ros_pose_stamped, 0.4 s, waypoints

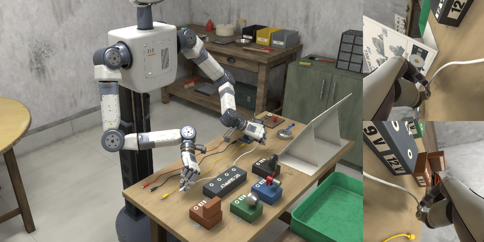R 478 -188 49, 0 -64 -77, 97 -18 15, 0, tips 14 36 124, 16 58 126, 6 44 64, -9 41 57, -22 41 52. L 504 332 49, 6 64 -76, -98 -9 -16, 0, tips 13 -36 124, 17 -57 126, 6 -44 65, -9 -40 58, -21 -40 53. Base. Camera 1298 -981 937, -64 62 -46, 70 72 -2
right_pose: {position: {x: 0.4780, y: -0.1883, z: 0.0495}, orientation: {x: 0.737, y: 0.584, z: -0.211, w: 0.266}}
right_gripper: {position: 0.0001}
right_thumb: {thumb_x: 0.0142, thumb_y: 0.0359, thumb_z: 0.1244}
right_index: {index_x: 0.0165, index_y: 0.0578, index_z: 0.1258}
right_middle: {middle_x: 0.0064, middle_y: 0.0443, middle_z: 0.0641}
right_ring: {ring_x: -0.0094, ring_y: 0.0410, ring_z: 0.0569}
right_little: {little_x: -0.0216, little_y: 0.0411, little_z: 0.0517}
left_pose: {position: {x: 0.5044, y: 0.3323, z: 0.0486}, orientation: {x: -0.712, y: 0.613, z: 0.198, w: 0.280}}
left_gripper: {position: 0.0000}
left_thumb: {thumb_x: 0.0132, thumb_y: -0.0361, thumb_z: 0.1241}
left_index: {index_x: 0.0173, index_y: -0.0572, index_z: 0.1258}
left_middle: {middle_x: 0.0064, middle_y: -0.0436, middle_z: 0.0652}
left_ring: {ring_x: -0.0095, ring_y: -0.0404, ring_z: 0.0580}
left_little: {little_x: -0.0213, little_y: -0.0404, little_z: 0.0526}
base: {forward: 0.0000, left: 0.0000, turn_left: 0.000}

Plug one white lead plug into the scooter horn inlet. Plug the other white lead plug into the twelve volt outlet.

right_pose: {position: {x: 0.4872, y: -0.1701, z: 0.0936}, orientation: {x: 0.834, y: 0.518, z: -0.072, w: 0.178}}
right_gripper: {position: 0.0000}
right_thumb: {thumb_x: 0.0164, thumb_y: 0.0465, thumb_z: 0.1212}
right_index: {index_x: 0.0179, index_y: 0.0471, index_z: 0.1223}
right_middle: {middle_x: 0.0064, middle_y: 0.0452, middle_z: 0.0631}
right_ring: {ring_x: -0.0101, ring_y: 0.0436, ring_z: 0.0554}
right_little: {little_x: -0.0214, little_y: 0.0414, little_z: 0.0510}
left_pose: {position: {x: 0.5204, y: 0.2954, z: 0.0934}, orientation: {x: -0.817, y: 0.541, z: 0.061, w: 0.189}}
left_thumb: {thumb_x: 0.0178, thumb_y: -0.0457, thumb_z: 0.1214}
left_index: {index_x: 0.0178, index_y: -0.0473, index_z: 0.1227}
left_middle: {middle_x: 0.0064, middle_y: -0.0446, middle_z: 0.0632}
left_ring: {ring_x: -0.0104, ring_y: -0.0419, ring_z: 0.0560}
left_little: {little_x: -0.0214, little_y: -0.0417, little_z: 0.0509}
